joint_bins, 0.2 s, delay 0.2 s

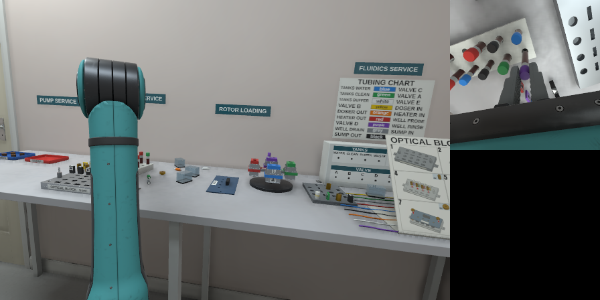R joints -17 7 87 0 86 -43, 703 197 122, 0 0 -100, -87 50 0, 14. Base. Camera -320 -126 312, 97 -15 -17, -14 -99 5

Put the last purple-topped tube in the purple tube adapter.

140 124 127 128 132 114 27 128 128 128
